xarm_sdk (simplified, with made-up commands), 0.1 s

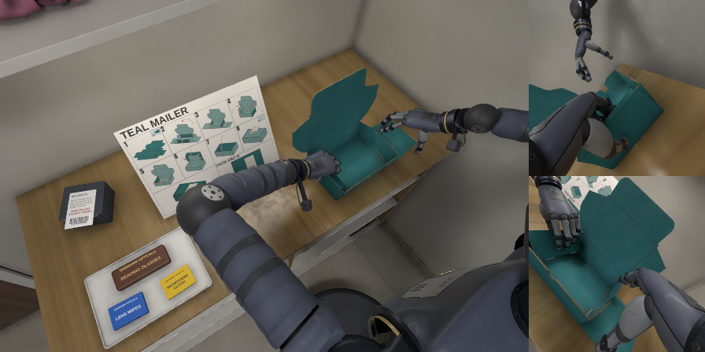R 505 -292 120, 15 10 -98, 85 50 18, 96, tips 15 -17 121, 21 106 124, 4 111 123, -12 111 119, -27 106 101. L 516 -51 45, 19 -34 -92, 6 94 -34, 34, tips 16 -24 124, 22 -76 126, 4 -72 125, -12 -66 121, -28 -69 109. Base. Camera 145 311 870, 47 -19 -86, -39 -92 -1
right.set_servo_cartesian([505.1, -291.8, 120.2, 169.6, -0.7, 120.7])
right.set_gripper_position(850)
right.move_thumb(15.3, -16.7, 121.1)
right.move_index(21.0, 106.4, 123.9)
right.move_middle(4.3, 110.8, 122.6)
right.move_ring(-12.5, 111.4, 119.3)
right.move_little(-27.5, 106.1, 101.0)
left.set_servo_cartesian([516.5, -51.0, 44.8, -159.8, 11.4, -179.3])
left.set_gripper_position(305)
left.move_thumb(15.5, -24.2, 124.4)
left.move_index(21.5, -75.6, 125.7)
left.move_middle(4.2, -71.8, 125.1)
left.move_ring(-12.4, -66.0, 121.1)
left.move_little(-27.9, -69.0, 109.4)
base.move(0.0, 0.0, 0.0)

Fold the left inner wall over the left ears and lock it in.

right.set_servo_cartesian([503.9, -298.1, 117.2, 167.4, -1.0, 129.7])
right.move_thumb(15.4, -16.8, 121.0)
right.move_index(21.2, 110.6, 121.5)
right.move_middle(4.3, 110.8, 122.5)
right.move_ring(-12.4, 110.7, 119.0)
right.move_little(-28.2, 109.2, 98.4)
left.set_servo_cartesian([516.8, -50.2, 44.6, -160.3, 11.6, -181.9])
left.set_gripper_position(175)
left.move_thumb(14.7, -32.1, 122.6)
left.move_index(21.7, -68.6, 124.9)
left.move_middle(4.3, -70.8, 124.8)
left.move_ring(-12.4, -65.7, 121.0)
left.move_little(-27.8, -68.9, 109.4)
